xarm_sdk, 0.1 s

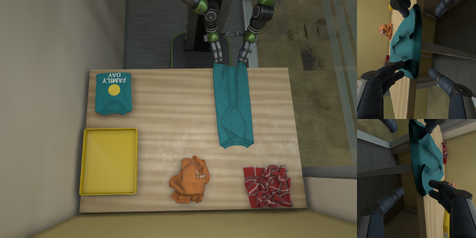R 288 15 6, 86 23 -46, 47 0 88, 50, tips 0 -34 146, 12 33 147, -12 33 146. L 290 143 7, 84 -31 -45, -47 0 -88, 49, tips 0 34 146, 12 -32 147, -12 -33 147. Base. Camera 855 -211 1093, -22 2 -97, 2 100 1
right.set_servo_cartesian([288.3, 15.3, 6.3, 117.6, -6.3, 101.4])
right.set_gripper_position(335)
right.move_thumb(0.0, -34.2, 145.7)
right.move_index(11.5, 32.7, 146.6)
right.move_middle(-11.5, 32.6, 146.4)
left.set_servo_cartesian([289.8, 143.1, 6.8, -116.8, -8.4, -106.1])
left.set_gripper_position(330)
left.move_thumb(0.0, 33.6, 145.6)
left.move_index(11.5, -32.3, 146.7)
left.move_middle(-11.5, -32.6, 146.7)
base.move(0.0, 0.0, 0.0)

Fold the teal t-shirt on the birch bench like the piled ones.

right.set_servo_cartesian([293.3, 16.2, 3.3, 117.7, -6.3, 101.4])
right.move_thumb(0.0, -33.8, 145.0)
right.move_index(11.5, 33.1, 146.7)
right.move_middle(-11.5, 32.9, 146.4)
left.set_servo_cartesian([294.7, 142.0, 3.9, -116.8, -8.4, -106.1])
left.set_gripper_position(334)
left.move_thumb(0.0, 34.4, 145.7)
left.move_index(11.5, -31.8, 146.7)
left.move_middle(-11.5, -33.1, 146.7)
base.move(0.0, -0.2, 0.0)
